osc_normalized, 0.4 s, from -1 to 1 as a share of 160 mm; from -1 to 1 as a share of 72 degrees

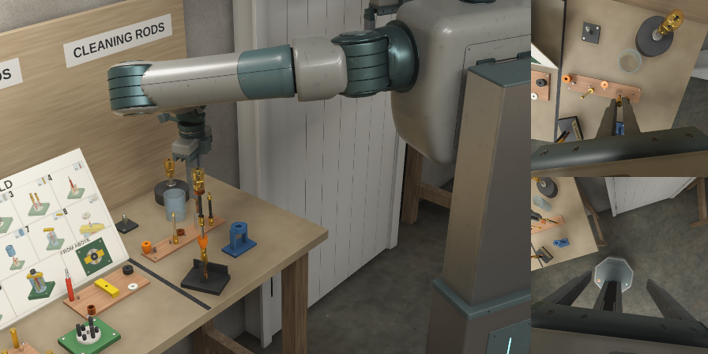R 362 -28 456, 0 0 -100, 0 -100 0, 128. L 521 441 119, 1 0 -100, 70 -71 1, 13. Base. Camera -1003 885 1032, 81 -34 -48, -40 -92 -2

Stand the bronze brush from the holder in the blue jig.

[0.000, 0.000, 0.000, 0.000, 0.000, 0.000, -1.00, -0.362, -0.028, 0.222, 0.002, 0.002, -0.110, 0.99, 0.000, 0.000, 0.000]
